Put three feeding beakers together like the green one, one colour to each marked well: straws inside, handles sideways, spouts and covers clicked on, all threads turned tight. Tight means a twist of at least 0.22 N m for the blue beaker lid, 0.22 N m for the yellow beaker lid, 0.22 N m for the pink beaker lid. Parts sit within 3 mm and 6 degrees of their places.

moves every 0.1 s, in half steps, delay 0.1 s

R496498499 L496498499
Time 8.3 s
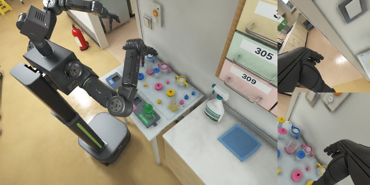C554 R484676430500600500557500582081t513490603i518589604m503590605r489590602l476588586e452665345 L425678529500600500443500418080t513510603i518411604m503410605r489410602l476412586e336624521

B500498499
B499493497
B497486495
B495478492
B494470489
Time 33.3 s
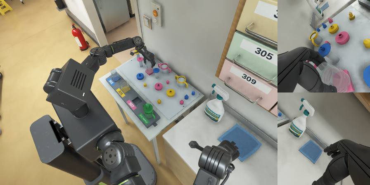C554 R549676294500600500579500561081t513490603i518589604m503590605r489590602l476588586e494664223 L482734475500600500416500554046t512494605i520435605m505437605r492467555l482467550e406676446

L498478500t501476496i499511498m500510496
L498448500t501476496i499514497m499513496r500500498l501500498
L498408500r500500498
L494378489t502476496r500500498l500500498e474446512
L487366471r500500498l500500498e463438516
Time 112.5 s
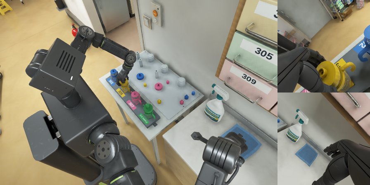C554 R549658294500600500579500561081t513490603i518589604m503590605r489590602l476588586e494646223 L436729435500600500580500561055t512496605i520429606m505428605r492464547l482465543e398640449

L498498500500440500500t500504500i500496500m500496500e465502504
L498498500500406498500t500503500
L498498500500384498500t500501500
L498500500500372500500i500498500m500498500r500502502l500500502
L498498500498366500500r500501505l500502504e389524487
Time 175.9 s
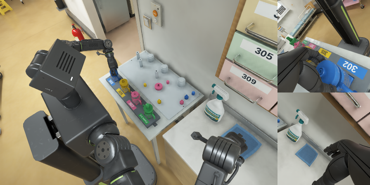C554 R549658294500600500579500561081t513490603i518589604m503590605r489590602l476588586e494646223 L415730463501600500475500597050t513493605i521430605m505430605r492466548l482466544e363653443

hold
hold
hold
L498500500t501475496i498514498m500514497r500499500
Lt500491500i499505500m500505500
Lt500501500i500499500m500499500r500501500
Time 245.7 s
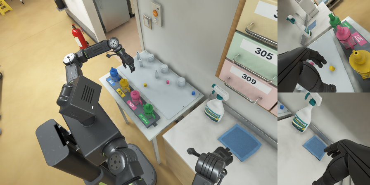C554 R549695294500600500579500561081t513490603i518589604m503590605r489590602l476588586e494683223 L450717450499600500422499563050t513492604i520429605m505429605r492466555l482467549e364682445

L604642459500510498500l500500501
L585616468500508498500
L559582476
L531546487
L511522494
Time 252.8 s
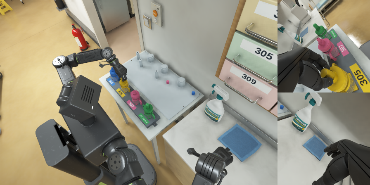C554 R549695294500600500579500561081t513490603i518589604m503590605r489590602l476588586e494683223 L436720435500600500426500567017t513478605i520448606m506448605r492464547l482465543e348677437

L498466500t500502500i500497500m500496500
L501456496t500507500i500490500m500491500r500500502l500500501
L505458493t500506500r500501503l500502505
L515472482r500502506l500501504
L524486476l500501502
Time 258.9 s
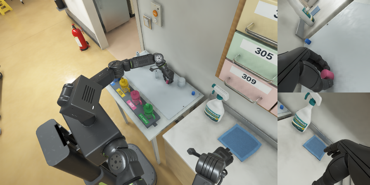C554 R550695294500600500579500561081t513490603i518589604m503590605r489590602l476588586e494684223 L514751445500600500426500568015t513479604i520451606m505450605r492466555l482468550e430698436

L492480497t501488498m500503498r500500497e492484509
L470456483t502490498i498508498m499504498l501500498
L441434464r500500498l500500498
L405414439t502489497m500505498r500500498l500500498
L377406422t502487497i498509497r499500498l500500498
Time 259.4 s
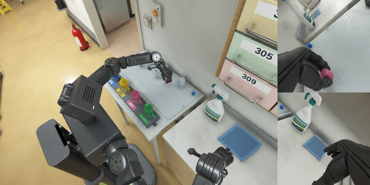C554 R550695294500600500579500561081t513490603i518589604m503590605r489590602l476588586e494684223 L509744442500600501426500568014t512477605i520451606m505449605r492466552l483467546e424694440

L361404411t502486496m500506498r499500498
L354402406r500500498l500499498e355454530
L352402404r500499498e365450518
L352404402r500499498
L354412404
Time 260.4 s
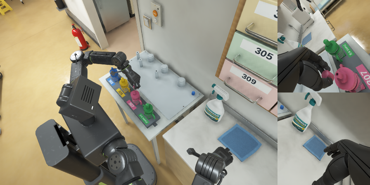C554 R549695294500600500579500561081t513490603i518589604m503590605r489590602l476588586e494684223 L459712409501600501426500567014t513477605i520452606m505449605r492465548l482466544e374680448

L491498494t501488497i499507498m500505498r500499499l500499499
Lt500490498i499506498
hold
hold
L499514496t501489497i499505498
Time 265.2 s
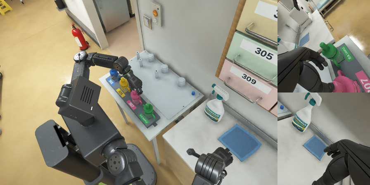C554 R549695293500600501579499561081t513490603i518589604m503590605r489590602l476588586e494683223 L461716402499600501426499568037t511487604i520437605m505437605r492466555l482467550e379682449

Lt502495501
hold
Lt503494502
Lt503493502
L497524504t503501502i500493500m500492500
L497518504t504502501
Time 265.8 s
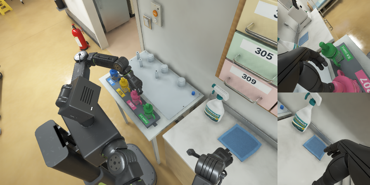C554 R549695293500600501579499561081t513490603i518589604m503590605r489590602l476588586e494683223 L461716402498600503426497567037t511487604i520437605m505437605r492466555l482467550e380682449

L499506504t504503501i500494500
L497492504t504504501
L497484504t504504501i500499500
L496484501t503505500
L512486502498496498500t500502499
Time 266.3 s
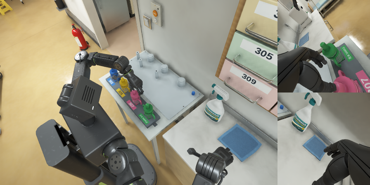C554 R550695294500600500579500561081t513490603i518589604m503590605r489590602l476588586e494684223 L462715403499600501426498568048t514491605i520430605m506430605r492466555l482467550e379682449

L540492505498486498500t498500499
L581498512500474498500t497499499e568496507
L619500518500460498500e601494505
L647500521500452498500t499500500e624492501
Re498498498 L660502523500448498500
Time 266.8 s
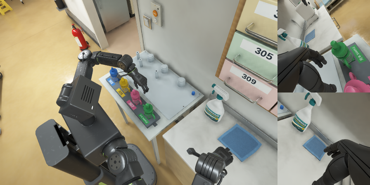C554 R549694294500600500579500561081t513490603i518589604m503590605r489590602l476588586e494683223 L472714405500600500419500559049t513492604i520430605m505430605r492466555l482467550e388681450

L665512522500446498500
L667530522500444498500
L666554524502444498500
L666574524502444498500
L666586524503444496500
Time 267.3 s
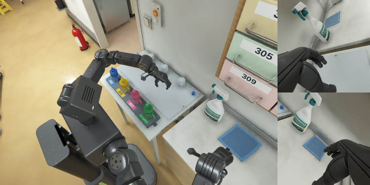C554 R549695294500600500579500561081t513490603i518589604m503590605r489590602l476588586e494683223 L506718409499600499403499525049t513492604i520430605m505430605r492466555l482467550e415681446

L666592524503444496500
L664592524503444496500
L662592524503446496500
L641580520503452496500
L605562516503464496500
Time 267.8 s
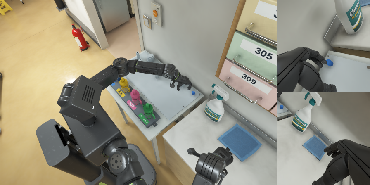C554 R550695294500600500579500561081t513490603i518589604m503590605r489590602l476588586e494683223 L540736414499600499401498487049t513492604i520430605m505430605r492466555l482467550e444689428

L563538511503476496500
hold
hold
L500500502502498498500
L498500500
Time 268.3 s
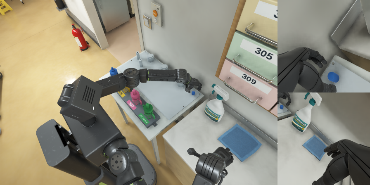C554 R549695294500600500579500561081t513490603i518589604m503590605r489590602l476588586e494683223 L554744416500600499404500471049t513492604i520430605m505430605r492466555l482467550e457692411

hold
hold
L496510499
L496522499
L496530499
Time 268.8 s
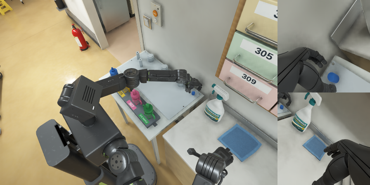C554 R550695294500600500579500561081t513490603i518589604m503590605r489590602l476588586e494683223 L555744416500600500404500471049t513492604i520430605m505430605r492466555l482467550e457692410

L496530499
L496526499
L496518499
L496510499
hold
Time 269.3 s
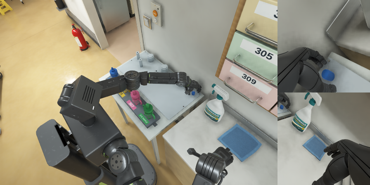C554 R550695294500600500579500561081t513490603i518589604m503590605r489590602l476588586e494683223 L555750416500600500404500471049t513492604i520430605m505430605r492466555l482467550e458695408

hold
hold
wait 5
Lt500495500i500505500m500505500
L496498499500498500500
Lt500495500i500505500
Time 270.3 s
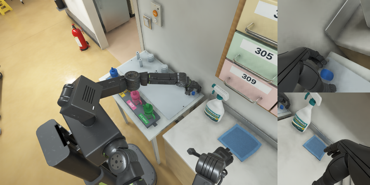C554 R550695294500600500579500561081t513490603i518589604m503590605r489590602l476588586e494683223 L555751416500600500404500471045t513490605i520432605m505432605r492466555l482467550e458696408

Lt500496500i500505500m500504500
Lt500496500i500505500m500504500
Lt500496500i500505500m500504500
Lt500496500i500505500m500504500
Lt500496500i500505500m500504500
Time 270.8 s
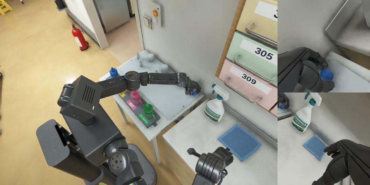C554 R550695294500600500579500561081t513490603i518589604m503590605r489590602l476588586e494683223 L555751416500600500405500470032t513484605i520440605m505438605r492466555l482467550e458696408

Lt500496500i500505500m500504500
Lt500496500i500505500m500504500
Lt500496500i500505500m500504500
Lt500495500i500505500m500504500
Lt499495500i500505500m500504500
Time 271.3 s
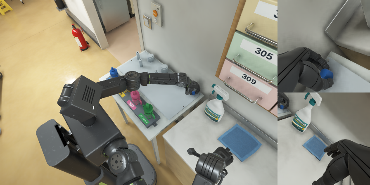C554 R550695294500600500579500561081t513490603i518589604m503590605r489590602l476588586e494683223 L555751416500600500405500470020t513478605i520447605m505444605r492466555l482467550e458696408

L494496501t499500500m500504500
L494488501i500500499m500504501
L487476502t501496499i499503499m500501500e492484521
L464452510t501489498i499504499m500501499r500500499l500500499
L432430521t501487497i499505499m500501498r500500497l500500498
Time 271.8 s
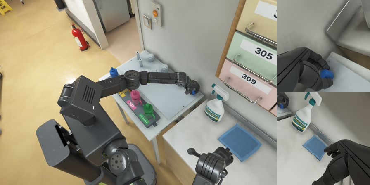C554 R550695294500600500579500561081t513490603i518589604m503590605r489590602l476588586e494683223 L554749416500600500405500470016t512478605i520449605m505448606r492466555l482467550e457695409

L390414536i499506498m500503498l501500498
L360406545i499507498m500505498l501500498
L343402550t502489497i499508498r500500498l501499498e361452625
L337402551t502488497m499506498r500500498e356452605
L335400551r500500498l500500498e353450587
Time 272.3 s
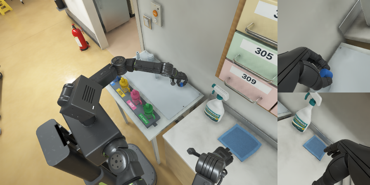C554 R549695294500600500579500561081t513490603i518589604m503590605r489590602l476588586e494683223 L531732424501600501405501470014t512475605i521450606m506447605r492466552l483467547e438687433

L335402551r500500498l500500498e350452570
L335410551r500500498
L337422551
L337446551r500499498l500499498
L337468553
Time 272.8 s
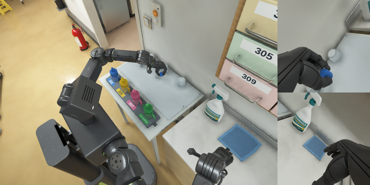C554 R549695294500600501579500561081t513490603i518589604m503590605r489590602l476588586e494683223 L499714435501600501405501470014t512475605i521451606m505447605r492466549l482466545e407678448

L337486553
L337494553
L337498551i498507497r499499499
L337498551
L337498551
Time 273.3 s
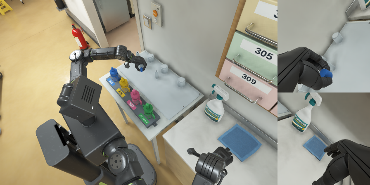C554 R549695294500600500579500561081t513490603i518589604m503590605r489590602l476588586e494683223 L467711446501600500405501470014t512475605i520451605m505447605r492465547l482465543e373678447

L339498552
L339498552
L339500552e375494410
L339498552e389500404
L348498549e408506409
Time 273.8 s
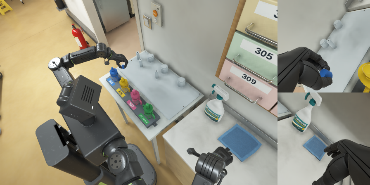C554 R549695294500600500579500561081t513490603i518589604m503590605r489590602l476588586e494683223 L435711456500600500405500470014t512475605i520451605m505447605r491465547l482465543e343677433

L376498540
L412498528
L451500516
Lt502491498i499505499m500503499r500499500
hold
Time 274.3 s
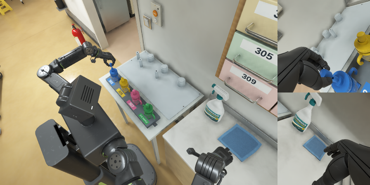C554 R549694294500600500579500561081t513490603i518589604m503590605r489590602l476588586e494683223 L414711463500600500405500470014t512475605i520451605m505447605r491465547l482465543e330678419

Li499505498
Lt501491498
hold
hold
hold
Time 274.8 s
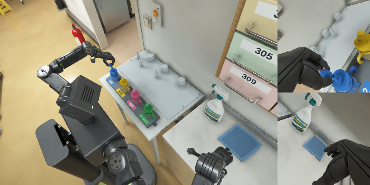C554 R549695294500600500579500561081t513490603i518589604m503590605r489590602l476588586e494683223 L414711463500600500405500470014t512476605i520450605m505447605r491464547l482465543e329678419

L500500498
hold
L500500498
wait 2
L502514498
L505528497
L505538497
L501538496
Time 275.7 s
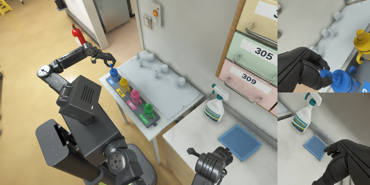C554 R549695294500600500579500561081t513490603i518589604m503590605r489590602l476588586e494683223 L415714463500600500405500470014t512476605i520450605m505447605r491464547l482465543e330677419

L498532498
L498524498
L498518500
L500512500
hold
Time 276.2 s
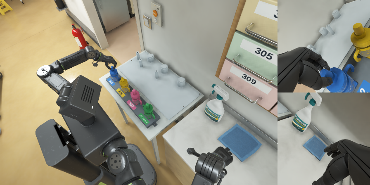C554 R549695294500600500579500561081t513490603i518589604m503590605r489590602l476588586e494683223 L415720462500600500405500470014t512476605i520450605m505447605r491464547l482465543e329677418

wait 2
Lt500495499i499503499m500502499
Lt501500500i500500501m500501500
Lt500501500i500499500m500499500
L498498500t500501500i500498500m500498500
L498482500t500502500i500497499m500497500
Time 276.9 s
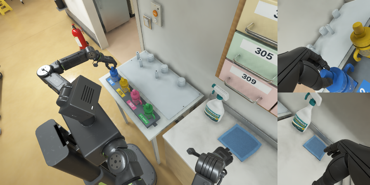C554 R549695294500600500579500561081t513490603i518589604m503590605r489590602l476588586e494683223 L415720462500600500405500470016t512478605i520450606m505447605r491464547l482465543e329677419

L498466500t500502500i500497500m500496500
L502458500t500507499i500490500m500492500r500500501l500500502
L508460501i500490500r500502505l500501503
L521472508r500501504l501502503
L532486514l500501504
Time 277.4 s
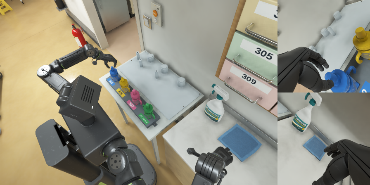C554 R549695294500600500579500561081t513490603i518589604m503590605r489590602l476588586e494683223 L415715463500600500405500470030t512483604i520441605m505439605r492465549l482466545e330677419

L530502513r500500502
L523514510t501500500l500500503
L511522504r500500502
L504526501r500500502
L500526498
